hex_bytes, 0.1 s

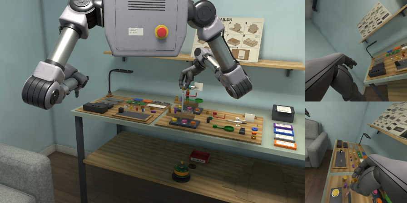R 185 369 1447, -24 96 -17, -60 0 80, 11, tips 15 34 124, 22 60 125, 5 60 125, -12 42 56, -28 40 51. L -378 347 1314, -6 86 50, 10 50 -86, 96, tips 15 12 123, 26 -105 124, 5 -106 125, -16 -106 122, -40 -102 103. Base. Camera 1377, 1 30 95, 100 -2 0

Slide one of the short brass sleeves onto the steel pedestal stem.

8077FA82C800800800FFF800800800800800800800800800800800800800800800800800800800800800000800800800800800800800800800800800800800800800800800800
